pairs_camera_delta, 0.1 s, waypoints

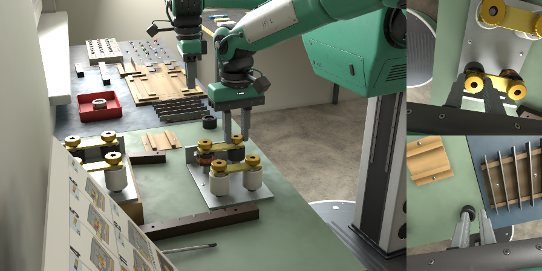R -33 -140 1216, 4 91 41, -18 -40 90, 15. L 72 2 994, 3 91 42, -95 16 -27, 28. Base. Camera 504, -3 -91 -42

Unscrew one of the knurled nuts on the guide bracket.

R: position x=+0 y=+0 z=+0 rotation rx=+0.3 ry=+0.1 rz=+0.7 | L: position x=+0 y=+0 z=+0 rotation rx=+0.6 ry=+17.0 rz=+7.8 grip=+12 | base forward=+0 left=+0 turn_left=+0.0
